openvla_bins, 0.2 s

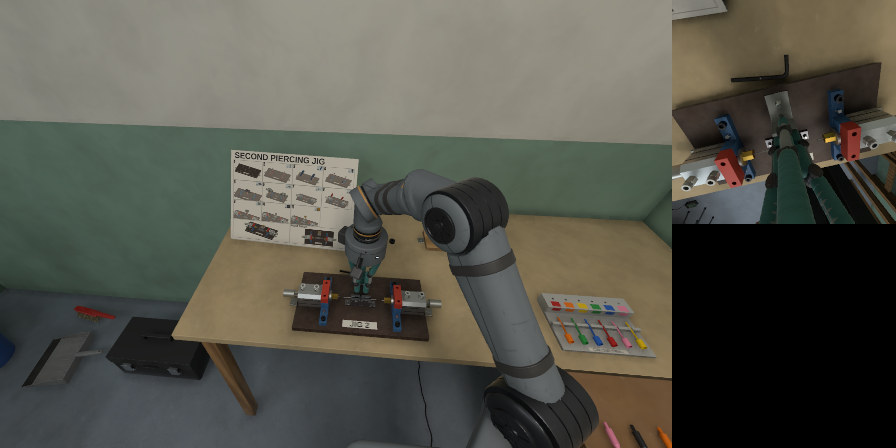R 71 173 814, 0 75 66, 91 -28 32, 12. Base. Camera 716, 0 -75 -66

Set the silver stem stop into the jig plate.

128 128 128 128 128 128 44 128 128 128
